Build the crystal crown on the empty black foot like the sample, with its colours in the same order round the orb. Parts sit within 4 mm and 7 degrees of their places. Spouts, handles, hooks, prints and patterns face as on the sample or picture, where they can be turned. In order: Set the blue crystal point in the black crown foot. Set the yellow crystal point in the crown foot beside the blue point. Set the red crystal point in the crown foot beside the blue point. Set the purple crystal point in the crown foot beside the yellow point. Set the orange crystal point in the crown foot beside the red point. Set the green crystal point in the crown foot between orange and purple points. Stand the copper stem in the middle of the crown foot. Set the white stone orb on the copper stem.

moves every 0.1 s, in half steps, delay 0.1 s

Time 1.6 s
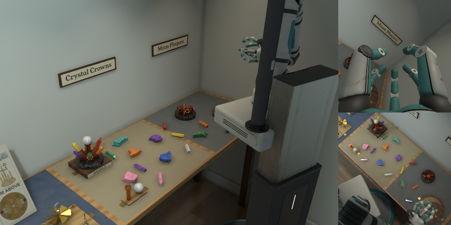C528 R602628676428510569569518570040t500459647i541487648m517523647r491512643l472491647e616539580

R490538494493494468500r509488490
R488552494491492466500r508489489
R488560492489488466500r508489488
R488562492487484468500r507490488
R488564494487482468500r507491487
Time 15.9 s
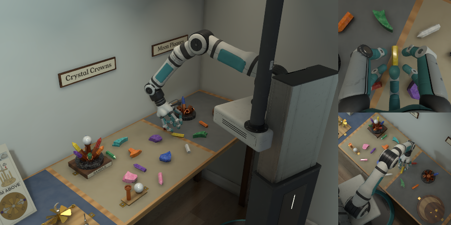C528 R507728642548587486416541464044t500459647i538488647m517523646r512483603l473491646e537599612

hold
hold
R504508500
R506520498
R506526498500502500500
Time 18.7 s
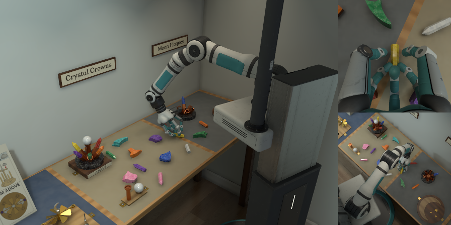C528 R509737642548586485416541464034t500459647i538488647m510510645r512483603l489494645e535606613

hold
hold
R504482502502500502500
R504466508508502504500
R501458526518508509500
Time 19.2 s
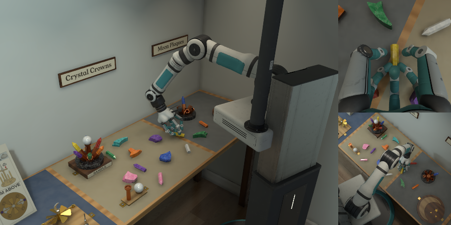C528 R509734643547588487415540466034t500459647i538488647m510510645r512483603l489495645e536602613

R501458542528512511500
R502462552532514513500
R500466556531514515500
R500468556531514515500
R500470558532514513500
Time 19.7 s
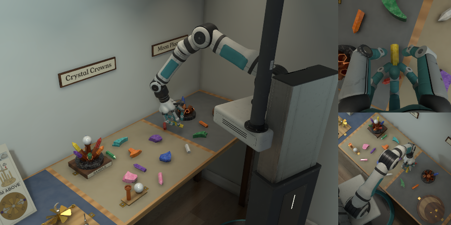C528 R508724658535593508407536488034t500459647i538488647m510510645r512483603l489495645e542589612

R500474558534514513500
R500476558533514515500
R500474560531516515500
R502476560531516515500
R500478560531514515500
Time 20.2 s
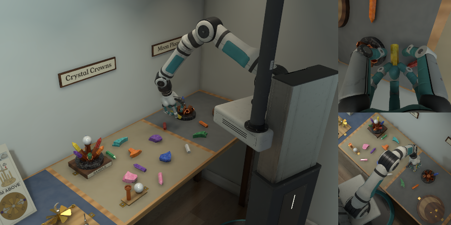C528 R508718675525591532403522512034t500459647i538488647m510510645r512483603l489495645e546584613

R500480560531514515500
R500482560533514515500
R500484560533514517500
R502486560531514517500
R500488562531514517500
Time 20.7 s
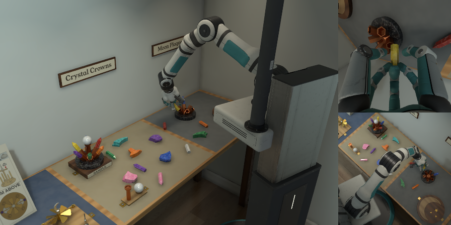C528 R507713693518581556404502529034t500459647i538488647m510510645r512483603l489495645e547585615

R500492560533512517500
R500498554531512515500
R501502540526510513500
R503504526518506509500
R504502512
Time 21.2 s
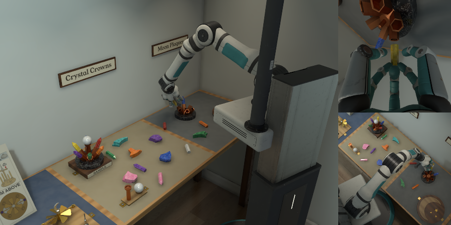C528 R506713707515567573408482536034t500459647i538488647m510510645r512483603l489495645e546591619

hold
hold
hold
R504502498
R508506498498500500500
R510506498
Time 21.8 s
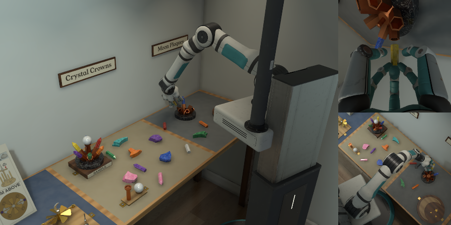C528 R507714707515567573408482536034t500459647i538488647m510510645r512483603l489495645e545592619

R508506498498500500500
R508506498
R508506498
R508506496
R508506496
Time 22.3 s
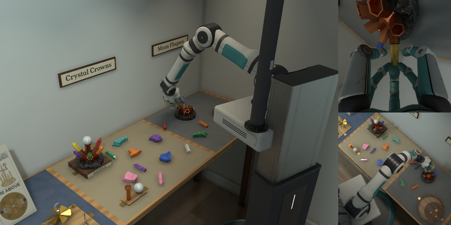C528 R509717707515568572408482536034t500459647i538488647m510510645r512483603l489495645e546593620

R508506496
R508508496
R510508496
R510506496
R508506498
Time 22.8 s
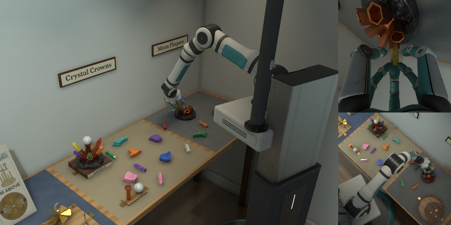C528 R510719706515568572408482536034t500459647i538488647m510510645r512483603l489495645e546594620

R508506498
R508504498
R506504496
R506502498
R506500498
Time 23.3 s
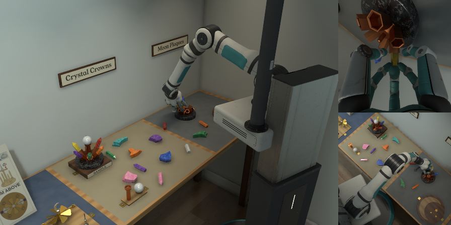C528 R511721706515568572408482536034t500459647i538488647m510510645r512483603l489495645e546595621

hold
R502498500
hold
hold
Rm505506500l493498500
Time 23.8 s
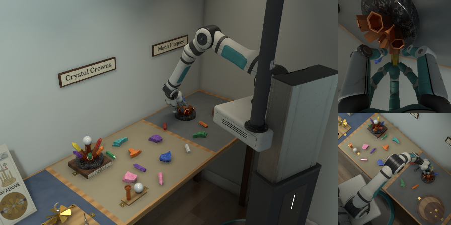C528 R512721706515568572408482536034t500459647i538488647m510510645r512483603l489495645e546595621

hold
Rl493498500
Rm504507500l493498500
Rm505509501l492498500
Rm503507501l490498502
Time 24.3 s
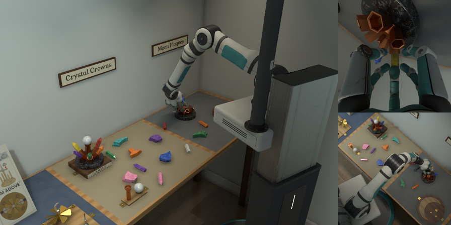C528 R512721706515568572408482536040t500459647i538488647m515518645r512483603l480492644e546595621

hold
Rm500502501
hold
hold
R501480484498498500500
R497466470496498502500
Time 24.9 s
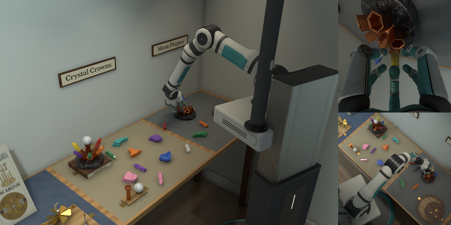C528 R512721705515568572408482536044t500459647i538488647m517523647r512483603l473491646e546593620

R491468464486502508500
R489480464474508513500
R487488468467512517500
R485496469465512517500
R483498469465512515500
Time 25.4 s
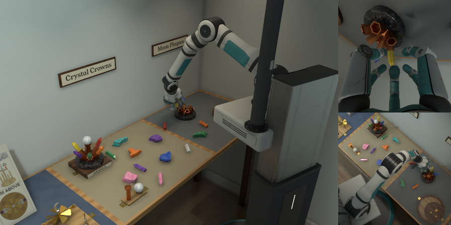C528 R508716695511582556413481545044t500459647i538488647m517523647r512483603l473491646e549584617

R485500469468514513500
R487504470466516513500
R485506471466516511500
R485506471466514509500
R485508471464514509500
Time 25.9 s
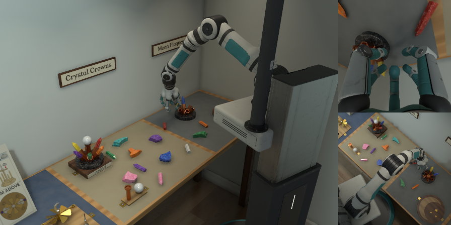C528 R503717686507596526422488561044t500459647i538488647m517523647r512483603l473491646e551585620

R485510473464514509500
R487512472464514505500
R485514471464514503500
R485516473464514503500
R485520473464514501500
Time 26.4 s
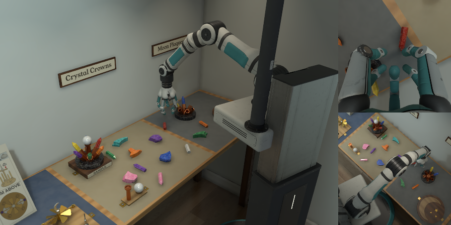C528 R498721678503600492431508572044t500459647i538488647m517523647r512483603l473491646e550595626

R487522476466512501500
R491524480472508499500
R494522486478506499500
R498512492
hold
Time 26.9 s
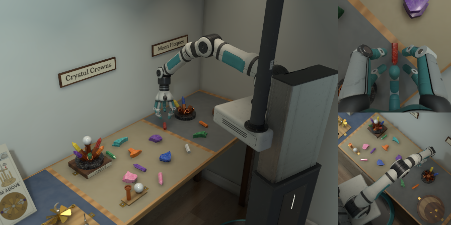C528 R494727672501594466438528573044t500459647i538488647m517523647r512483603l473491646e549610630

R504496498500500500500
R504498500
hold
R502500500
R504508500
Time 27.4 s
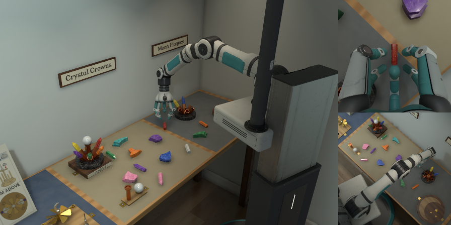C528 R494727672501594466438528573044t500459647i538488647m517523647r512483603l473491646e549610630

R504520498
R504528498
R502528496
R502524498
R502518498
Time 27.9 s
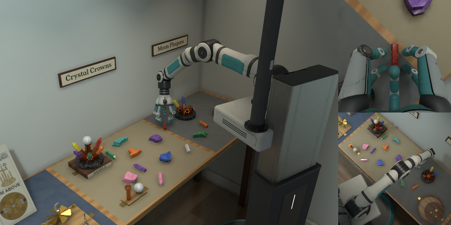C528 R494734671502594466438528573044t500459647i538488647m517523647r512483603l473491646e549616631

R504514498
R502508498
hold
hold
hold
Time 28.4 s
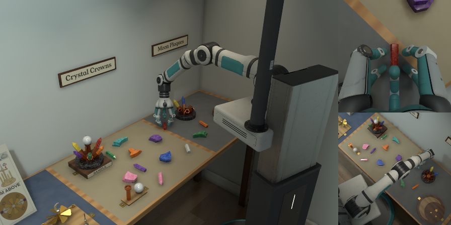C528 R494737671501594466438528573044t500459647i538488647m517523647r512483603l473491646e548618631

Rm495494501l507503501
Rm494492499l509503500
Rm494491498l509503499
Rm493490496l512504496
Rm493490496l512504496
Rm493490496l512504496
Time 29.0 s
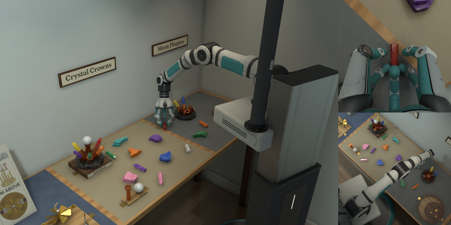C528 R494737671501594466438528573034t500459647i538488647m509512644r512483603l486495645e548618631

Rm493491495l511504495
Rm492490494l512505493
Rm491491493
Rl511506493
hold
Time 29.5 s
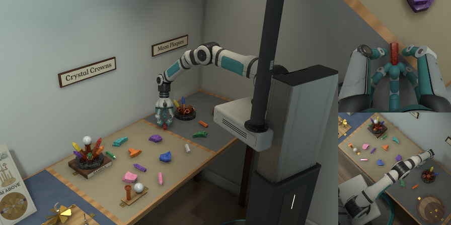C528 R494737671501594466438528573033t500459647i538488647m509509645r512483603l488494645e548618631

hold
R504482498
R506464500504500502500
R516442511516502507500
R529428519526506511500
R539430527530506513500
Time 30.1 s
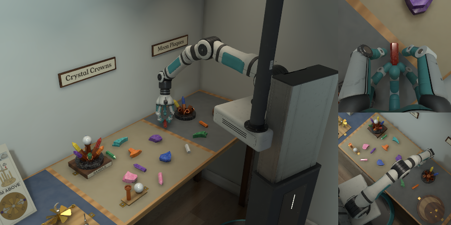C528 R496728673498596474438519576033t500459647i538488647m509509645r512483603l488494645e552600629

R547442532532506513500
R549452536534508513500
R549458538534508511500
R551462538534508511500
R553466538534508511500
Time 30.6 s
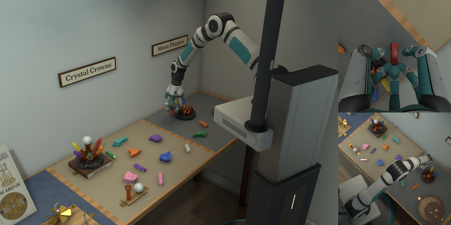C528 R508714684485599505443487581033t500459647i538488647m509509645r512483603l488494645e562577624

R553470540534508509500
R553474542534508511500
R555478542534506513500
R557480542533506515500
R557484544533506515500
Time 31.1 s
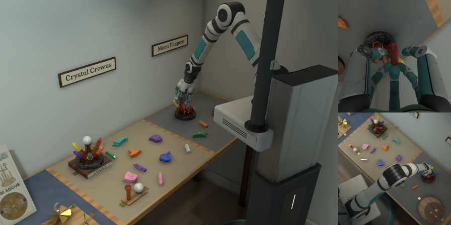C528 R522707696476589538452455576033t500459647i538488647m509509645r512483603l488494645e571568622

R560488546533506517500
R560496546531508519500
R559502544529506519500
R555516544531506521500
R551530540531506521500
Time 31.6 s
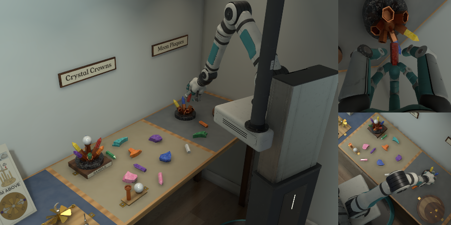C528 R538706709465569563467428560033t500459647i538488647m509509645r512483603l488494645e579572630

R535536527524502515500
R520532513514500508500
R508520502506500504500
hold
hold
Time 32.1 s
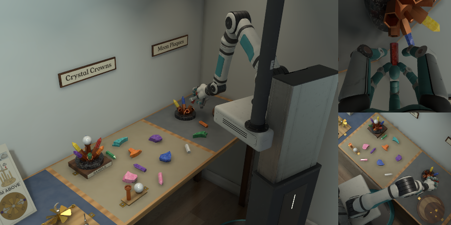C528 R544713715460555573475416549033t500459647i538488647m509509645r512483603l488494645e581582637

R502498498
R500502496500500502500
R498506496
R496506496498500502500
R496506494
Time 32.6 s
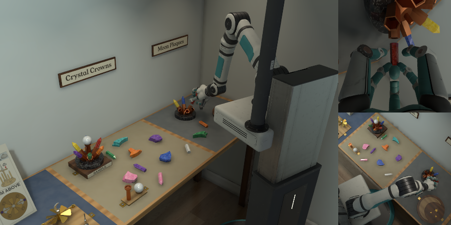C528 R543715714459555573476417550033t500459647i538488647m509509645r512483603l488494645e580583638

R498506494
R498506494
R496506496
R496506496
R496506494
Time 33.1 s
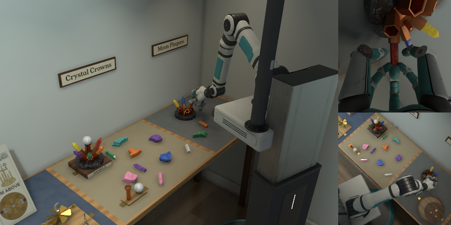C528 R542717713459555573477417550033t500459647i538488647m509509645r512483603l488494645e579585638

R496508494
R498508494
R498508494
R496506494
R496506496
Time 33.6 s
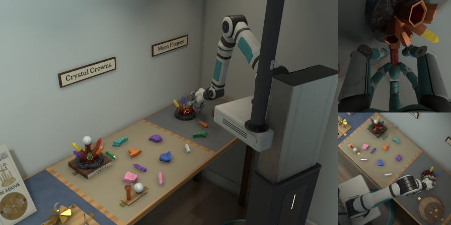C528 R540720711459555573477417550033t500459647i538488647m509509645r512483603l488494645e577587639

R498504496
R500504496
R500504496
R498502498
R500500498
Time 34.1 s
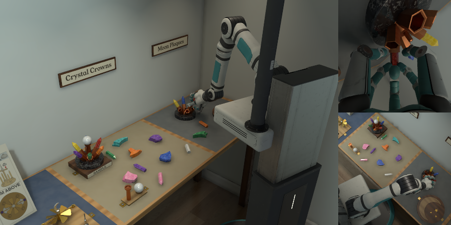C528 R540721711459555573477417550033t500459647i538488647m509509645r512483603l488494645e576589639

hold
R502498498
hold
Rm505506500l493498500
hold
Rl493498500
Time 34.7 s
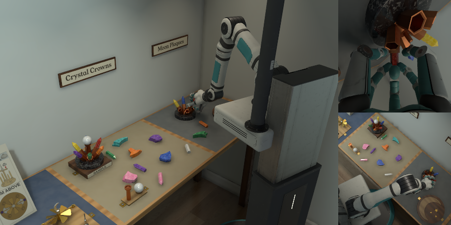C528 R540721711459555573477417550033t500459647i538488647m509509645r512483603l488494645e576589639

Rm504507500l492498500
Rm504509501l491498501
Rl491498502
Rm502506502l494499502
hold
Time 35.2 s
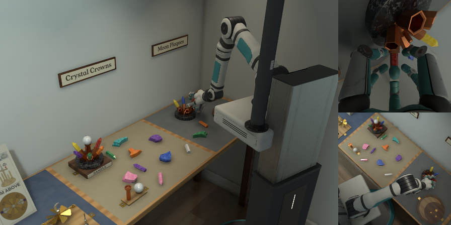C528 R540721711459555573477417550042t500459647i538488647m516521645r512483603l475491646e576588639

hold
hold
R508486488498500500500
R511472472496500498500
R500460448486496492500
R483456425477492483500
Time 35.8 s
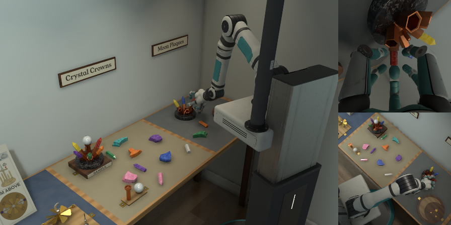C528 R541718708459557572476418551044t500459647i538488647m517523646r512483603l473491646e577585637

R467466411475488479500
R455480406475484479500
R449490404475482479500
R447494406477480479500
R445498406479480479500
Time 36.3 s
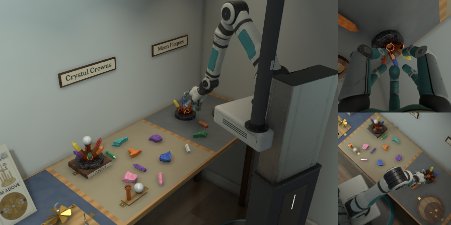C528 R531712684464578552456437564044t500459647i538488647m517523646r512483603l473491646e572567621

R445498406481480481500
R445500406481478481500
R445502406479476481500
R445504408479476481500
R443504408481478483500
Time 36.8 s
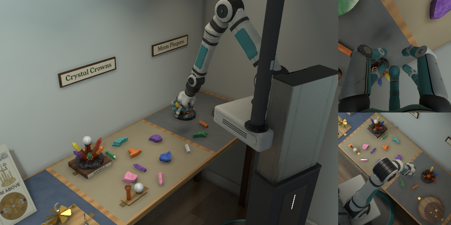C528 R514713655473593526430462561044t500459647i538488647m517523646r512483603l473491646e562562607

R441504406483478483500
R441506404483476481500
R443508406483476481500
R443510408483476483500
R443508410482476485500
